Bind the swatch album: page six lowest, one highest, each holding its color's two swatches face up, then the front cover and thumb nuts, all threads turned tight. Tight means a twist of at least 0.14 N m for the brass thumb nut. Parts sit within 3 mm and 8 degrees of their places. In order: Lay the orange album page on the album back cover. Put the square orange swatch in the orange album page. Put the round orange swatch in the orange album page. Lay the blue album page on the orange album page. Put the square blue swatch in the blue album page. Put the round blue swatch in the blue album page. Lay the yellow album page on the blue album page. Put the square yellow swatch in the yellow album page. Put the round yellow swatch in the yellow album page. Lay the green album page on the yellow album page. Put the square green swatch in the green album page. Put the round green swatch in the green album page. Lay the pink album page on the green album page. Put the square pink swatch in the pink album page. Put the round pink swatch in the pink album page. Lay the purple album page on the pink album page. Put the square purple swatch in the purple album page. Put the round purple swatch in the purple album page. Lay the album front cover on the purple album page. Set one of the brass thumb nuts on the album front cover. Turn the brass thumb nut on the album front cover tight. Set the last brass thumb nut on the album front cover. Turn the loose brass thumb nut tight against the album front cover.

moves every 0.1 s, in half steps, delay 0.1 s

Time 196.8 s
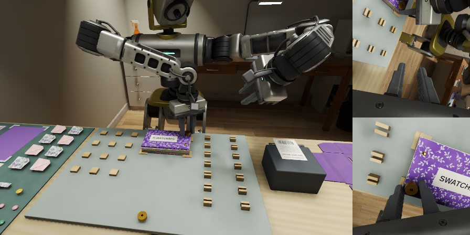C530 R504603398500600500424500435028e437524404 L545564386472572564493432573022e599526412

R500500500500400500500
R500502500500400500500e495516496
R500500500500398500500
R500500500500398500500
R500500500500400500500e496508498
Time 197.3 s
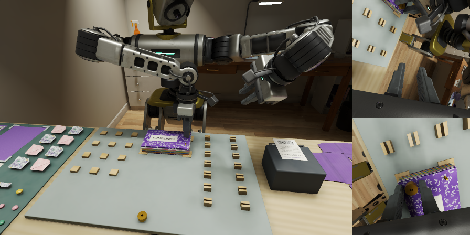C530 R504603398500600500501500400028e435529403 L545564386472572563493432573022e599526412

R500500500500400500500
R500500500500400500500
R500500500500400500500
R500500500500398500500e496510498
R500500500500398500500
